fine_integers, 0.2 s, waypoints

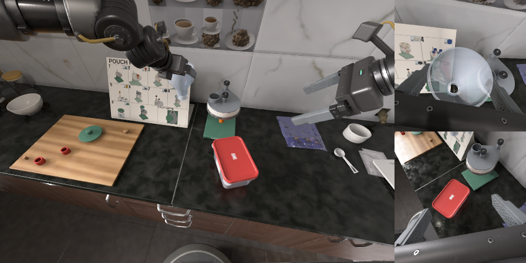R 428 -261 368, 41 49 -77, 83 -55 9, 110. L 671 53 320, 69 -30 -66, -39 -92 1, 98. Base. Camera 129 -1 612, 66 -1 -75, -1 -100 0
42791,-26086,36801,-23950,-13415,-9288,11000,67061,5263,32034,26561,-5306,12069,9787,0,0,0

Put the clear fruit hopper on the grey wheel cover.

42794,-26077,36804,-23944,-13415,-9290,11000,67315,-493,34105,26034,-6126,11984,8790,2,0,-1
